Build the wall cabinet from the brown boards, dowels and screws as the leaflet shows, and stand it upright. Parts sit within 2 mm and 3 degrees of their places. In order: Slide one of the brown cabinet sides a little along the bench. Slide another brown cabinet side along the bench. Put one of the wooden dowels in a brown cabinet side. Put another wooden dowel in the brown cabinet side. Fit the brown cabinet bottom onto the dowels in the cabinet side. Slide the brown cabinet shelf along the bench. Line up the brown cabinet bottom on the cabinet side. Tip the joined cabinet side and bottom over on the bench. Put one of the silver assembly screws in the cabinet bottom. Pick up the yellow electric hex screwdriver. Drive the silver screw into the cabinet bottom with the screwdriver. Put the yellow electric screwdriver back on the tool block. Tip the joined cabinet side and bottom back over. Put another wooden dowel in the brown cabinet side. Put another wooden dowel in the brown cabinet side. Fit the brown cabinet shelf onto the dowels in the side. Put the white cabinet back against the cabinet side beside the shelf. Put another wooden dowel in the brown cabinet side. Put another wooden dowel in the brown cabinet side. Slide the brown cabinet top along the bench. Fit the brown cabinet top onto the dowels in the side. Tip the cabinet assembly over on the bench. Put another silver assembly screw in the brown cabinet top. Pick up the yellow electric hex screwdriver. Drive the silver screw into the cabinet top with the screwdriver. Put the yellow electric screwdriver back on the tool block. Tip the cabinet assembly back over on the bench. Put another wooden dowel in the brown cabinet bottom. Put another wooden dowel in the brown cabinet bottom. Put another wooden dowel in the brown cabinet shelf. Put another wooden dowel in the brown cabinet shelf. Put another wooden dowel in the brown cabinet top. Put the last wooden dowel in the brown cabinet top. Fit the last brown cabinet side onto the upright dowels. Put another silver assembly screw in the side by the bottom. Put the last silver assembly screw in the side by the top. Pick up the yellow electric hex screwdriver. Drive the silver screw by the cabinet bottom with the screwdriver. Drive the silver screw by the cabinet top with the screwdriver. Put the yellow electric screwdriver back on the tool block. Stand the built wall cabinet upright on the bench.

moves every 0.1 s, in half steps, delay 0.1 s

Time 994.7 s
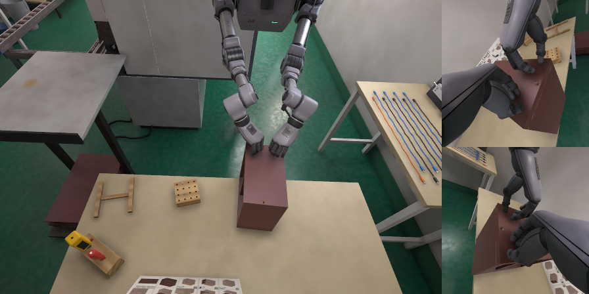C553 R543693402502600497581497441015t516532624i522563625m505562625r488563622l468564609e522644496 L568693398498600497569504572015t516468624i522437625m505438625r488437622l468436610e593652496

R500546518 L501548517t498502501
R500546518t497498501
hold
Rt496497501
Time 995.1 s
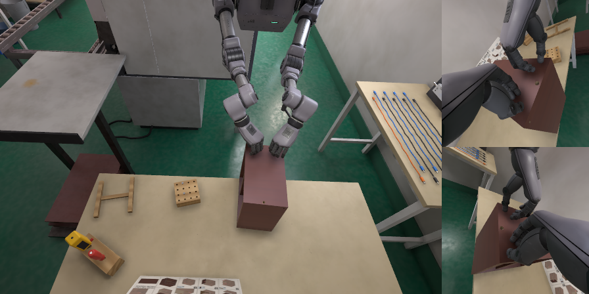C553 R543694402502600497581497441014t517533624i522563625m505562625r488563622l468564609e522644496 L568694398498600497569504572015t517468624i522437625m505438625r488437622l468436610e593652496

Lt497502502
Rt495496502
Lt496503502
Rt494496502 L502548520
R499548523t494495501 L503550521t496504501
R498552524t494495501 L505554525t496504501
R497554526 L505556528t496505501
